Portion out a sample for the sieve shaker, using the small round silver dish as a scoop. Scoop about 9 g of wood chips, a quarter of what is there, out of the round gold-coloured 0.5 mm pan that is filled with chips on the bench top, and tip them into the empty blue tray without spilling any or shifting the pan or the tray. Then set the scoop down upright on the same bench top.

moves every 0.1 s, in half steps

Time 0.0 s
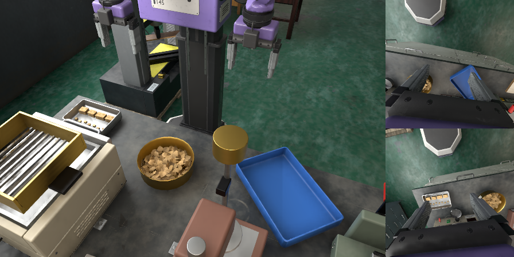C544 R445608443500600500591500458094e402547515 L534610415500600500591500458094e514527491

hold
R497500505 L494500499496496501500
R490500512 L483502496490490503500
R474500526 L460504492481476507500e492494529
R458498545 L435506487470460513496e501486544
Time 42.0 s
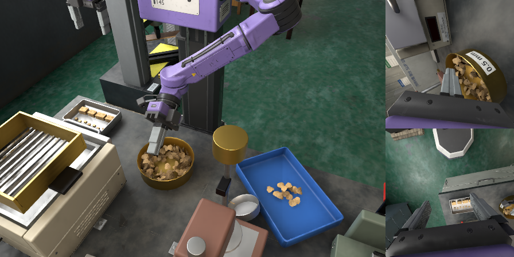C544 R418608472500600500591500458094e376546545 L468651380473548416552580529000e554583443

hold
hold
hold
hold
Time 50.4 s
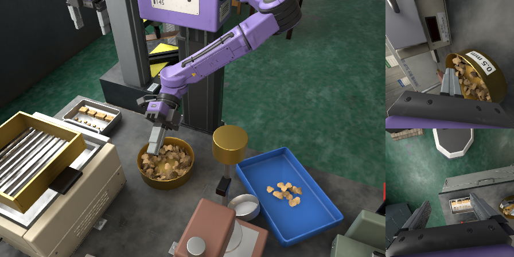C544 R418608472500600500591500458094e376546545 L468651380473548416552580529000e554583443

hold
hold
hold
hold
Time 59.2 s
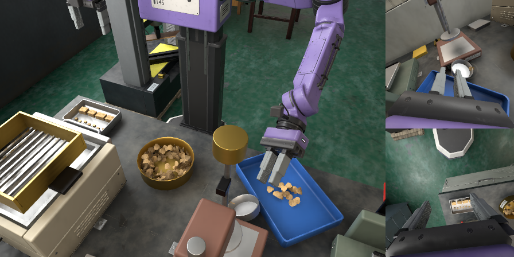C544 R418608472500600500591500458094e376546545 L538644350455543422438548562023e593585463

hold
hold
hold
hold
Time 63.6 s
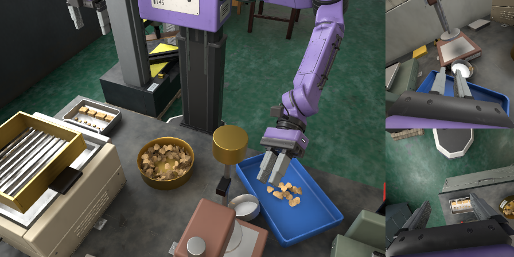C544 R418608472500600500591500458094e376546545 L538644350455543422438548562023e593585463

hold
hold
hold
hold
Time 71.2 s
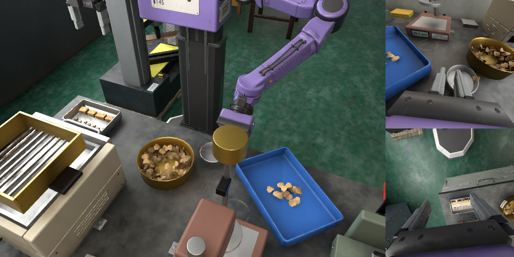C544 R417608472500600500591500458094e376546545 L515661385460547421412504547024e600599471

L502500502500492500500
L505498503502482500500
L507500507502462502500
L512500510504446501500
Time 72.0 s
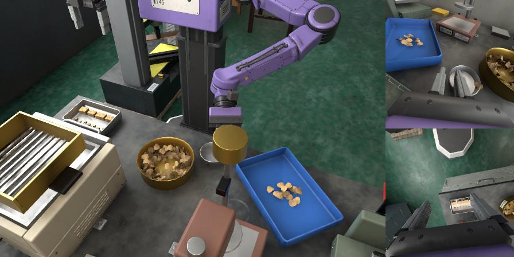C544 R418608472500600500591500458094e376546545 L518661387497549413400501504024e592604464

L507500519502436502500
L505502518502452502500
L504502512502470502500
L501500506
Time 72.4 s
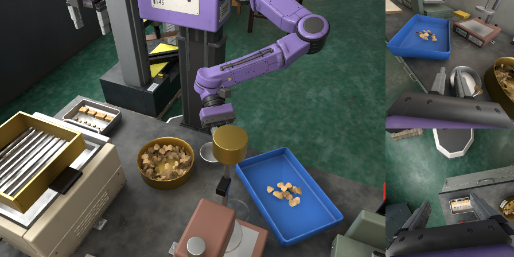C544 R417608472500600500591500458094e376546545 L519661390523550416403500474024e584608458

hold
hold
hold
L499500496
L499502492
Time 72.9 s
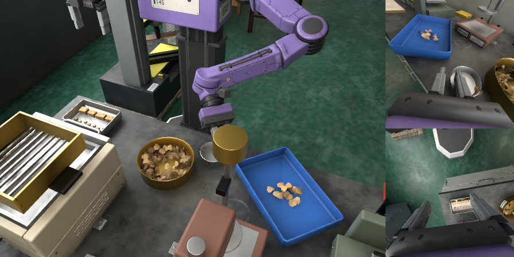C544 R417608472500600500591500458094e376546545 L519661390524550417404500472024e583609457

L499504490
L499504490
L501504492500498500500
hold
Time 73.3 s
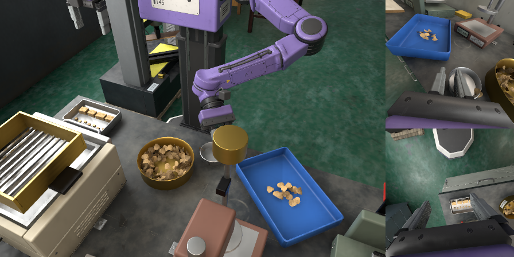C544 R417608472500600500591500458094e376546545 L519662389524550417404500472024e583609457

hold
L500500500500500500494
hold
L498500500500500500494
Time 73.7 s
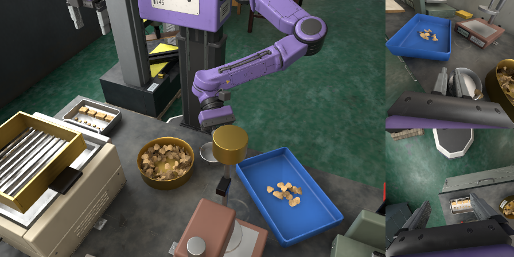C544 R417608472500600500591500458094e376546545 L519662388525550417404500472018e582609457

hold
L500500500500500500497
hold
L500500500500500500497
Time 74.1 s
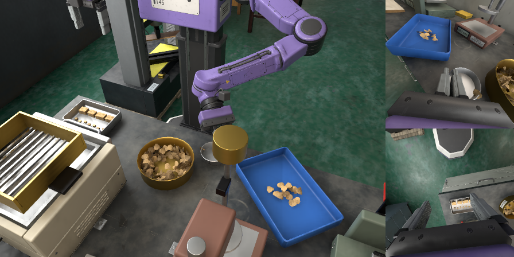C544 R417608472500600500591500458094e376546545 L519662388525550417404500472009e582609457

hold
hold
hold
hold
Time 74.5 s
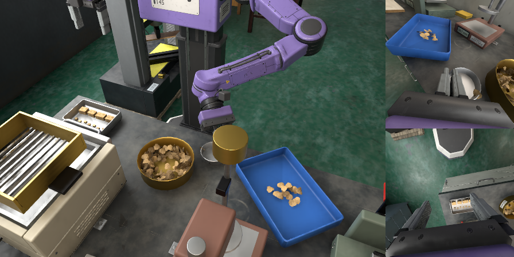C544 R418608472500600500591500458094e376546545 L519662388525550417404500472008e582609457

L500490500498502502500
L498480500498506502500
L495460497502512502500
L493446493508520499500
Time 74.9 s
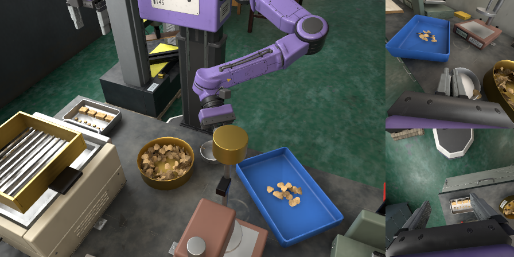C544 R417608472500600500591500458094e376546545 L519660388522550416403499474008e584608457

L486434486517532493500
L477428479528546486500
L463426471539560476500
L455428466546570467500
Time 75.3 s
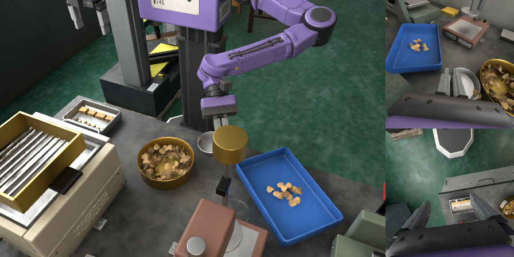C544 R418608472500600500591500458094e376546545 L516650386509559420400507494008e588602459

L446434466547576461500
L440444464546582455500e460476465
L436458467541584449500
L434470467536588444500
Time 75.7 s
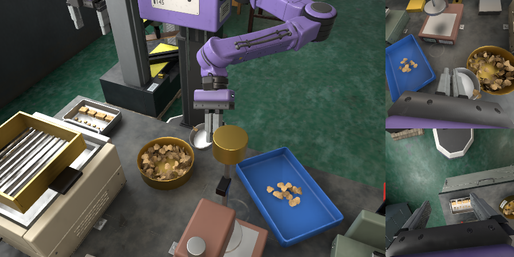C544 R418608472500600500591500458094e376546545 L508641380496577436411526538008e584598455

L433480470527588439500
R500500500 L431486472521590436500
L430490476512590433500
L428492478504588433500
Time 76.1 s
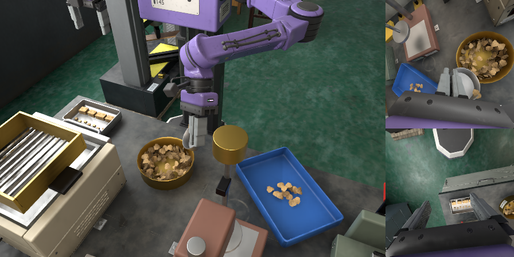C544 R418608472500600500591500458094e376546545 L498638376495586449444540573008e570593447

L429496482496588434500
L427498485488588435500e422480475
L430502488480588436500
L428506492475588439500
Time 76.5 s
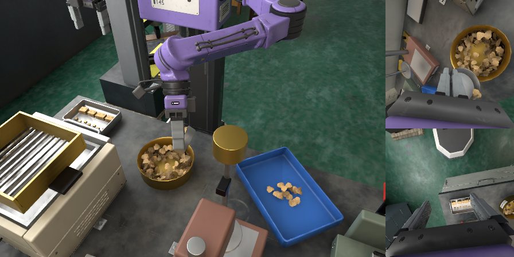C544 R417608472500600500591500458094e376546545 L486638373502584447507553584008e558589443

L431508498467586444500
L434512502462584449500
L438512505459578458500
L446512506460572463500
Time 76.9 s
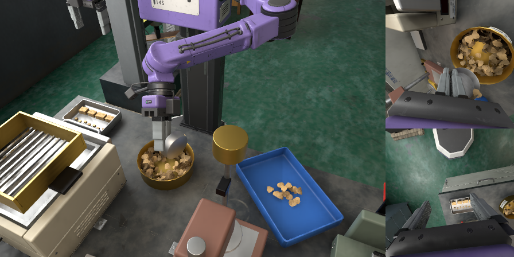C544 R417608472500600500591500458094e376546545 L475640372497573431557558559008e554588442

L458508506466556475500
L471506506475542483500e514514502
L484504504484524490500
hold
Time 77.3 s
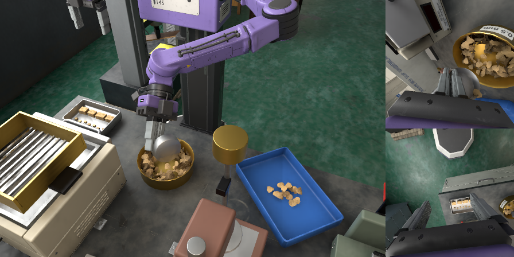C544 R418608472500600500591500458094e376546545 L470641373486562423576557532008e555590442

hold
hold
hold
hold
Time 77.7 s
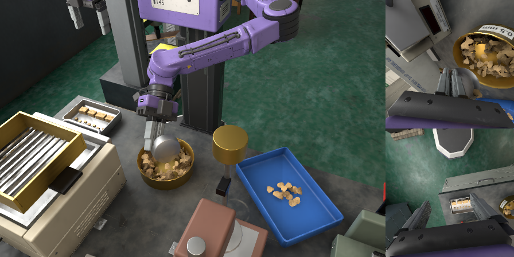C544 R418608472500600500591500458094e376546545 L470641373485561422577556530008e555590443

hold
L500508500503494504500
L500518500503488506500
L500534502501488506500
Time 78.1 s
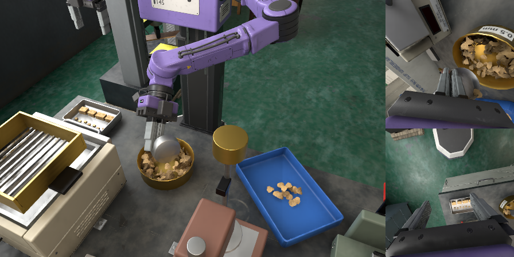C544 R418608472500600500591500458094e376546545 L470642373486562422576557532008e555590442

L499548504
L497554507499496504500
L496554513499500508500
L493542519503502518500
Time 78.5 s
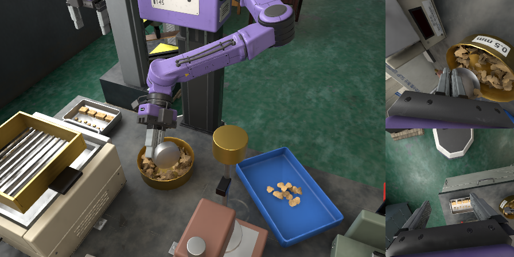C544 R418608472500600500591500458094e376546545 L469649374487561422573559535008e553594442

L490526526502504530500
L490508528497506545500
L494492527490506556500
L496486525484506557500
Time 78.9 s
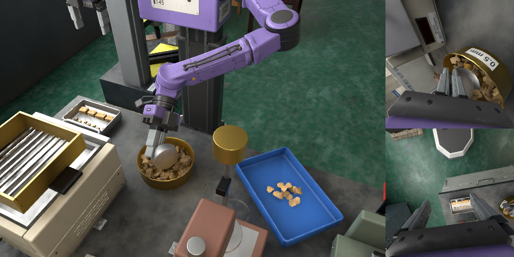C544 R417608472500600500591500458094e376546545 L468652378474557422561573532008e559598444

L497488523485506549500
L494496515497502519500e520518509
L492504511510500488500e489494496
L489510508518498473500
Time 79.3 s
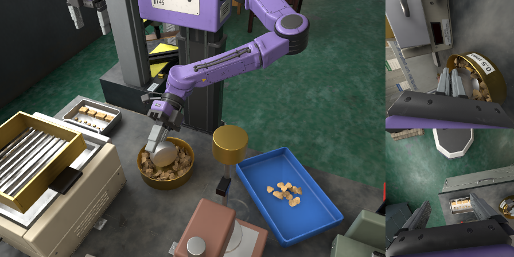C544 R418608472500600500591500458094e376546545 L468651381463547420547584528008e565601446

L491510507519498475500
L495502507507500503500
L501492508493500531500
L507484509485502551500
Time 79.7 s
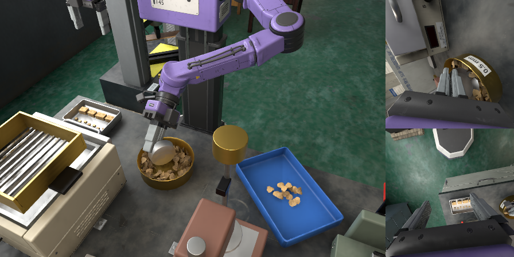C544 R417608472500600500591500458094e376546545 L466652382469556423554577534008e563600445

L508486511485502551500
L503494506500502526500
L496504501516500496500
L490512498532502471500
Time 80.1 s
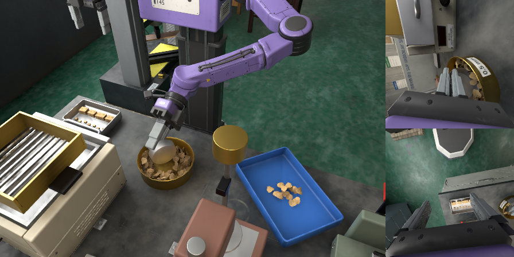C544 R418608472500600500591500458094e376546545 L467650383458546422537587531008e568603447

L490514498539504460500e452460477
L494508499535504475500e472470486
L500498500524502500500
L506488501509496535500
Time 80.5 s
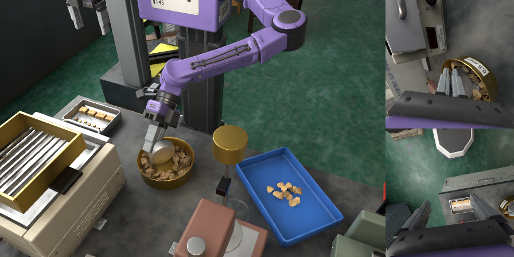C544 R417608472500600500591500458094e376546545 L466652382465564432550574545008e563598445

L512484500498490557500
L514486498501490559500
L511490494510492543500
L503500491530502512500
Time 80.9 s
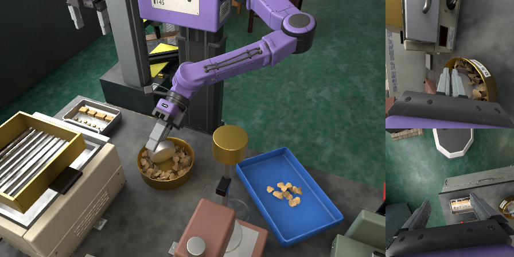C544 R418608472500600500591500458094e376546545 L467650382453555431528584547008e571602448

L497510490546512485500e473464484
L493516491556522471500
L491516493560526471500
L495510495557522490500
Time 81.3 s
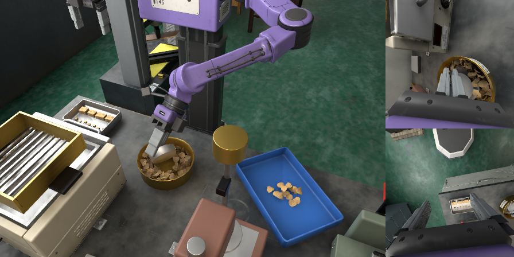C544 R417608472500600500591500458094e376546545 L467652380454574451538566565008e565597446

L499502494554514508500
L506498489549500527500
L512498484548490537500
L515496478549484541500
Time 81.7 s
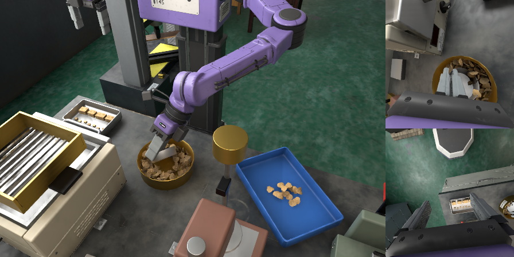C544 R418608472500600500591500458094e376546545 L468653378447581475536549579008e562597444

L518496473553482541500
L518492471554480538500
L520490471556478538500
L520486473554474538500
